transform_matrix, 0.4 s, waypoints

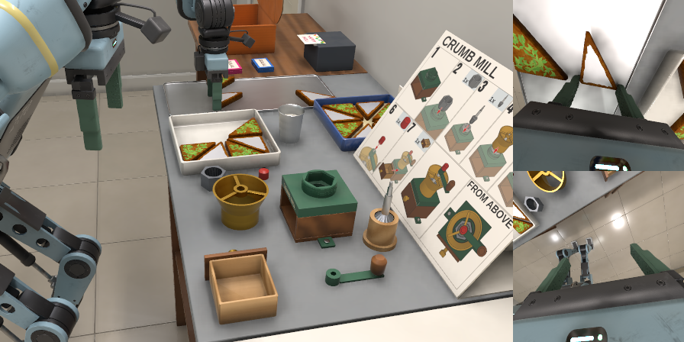R 354 -319 235, 0 0 -100, 0 -100 0, 110. L 463 212 21, 0 0 -100, 22 -97 0, 66. Base. Camera 552 -973 580, 1 84 -54, 100 1 4
right matrix: 1.000 0.000 0.001 0.354 0.000 -1.000 0.000 -0.319 0.001 0.000 -1.000 0.235; gripper: 0.110
left matrix: 0.974 0.225 0.001 0.463 0.225 -0.974 0.003 0.212 0.001 -0.003 -1.000 0.021; gripper: 0.066
base: 0.000 0.000 0.000

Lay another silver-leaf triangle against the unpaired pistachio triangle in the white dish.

right matrix: 1.000 -0.001 0.001 0.354 -0.001 -1.000 0.000 -0.319 0.001 0.000 -1.000 0.235
left matrix: 0.972 0.236 0.001 0.463 0.236 -0.972 0.002 0.212 0.001 -0.002 -1.000 0.033; gripper: 0.060
